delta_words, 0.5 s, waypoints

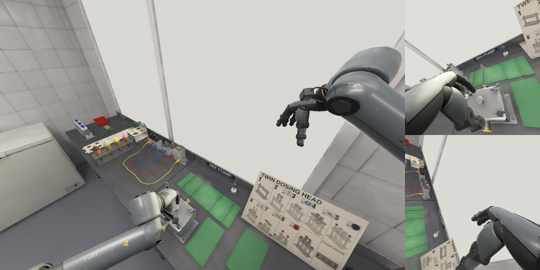R 292 237 381, 0 100 0, 4 0 100, 96, tips 17 -13 122, 29 106 123, 6 107 125, -18 107 121. L -130 580 308, -1 100 -1, -20 -1 -98, 36, tips 17 -10 124, 27 -83 125, 6 -44 75, -13 -40 66. Base. Camera 835, 0 55 84, 100 0 0

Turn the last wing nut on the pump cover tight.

R right 0 L right 11 down 56 near 5 cw 31 tipright 1 close 26t500483500i498520500m500500499r500500500 B500500500
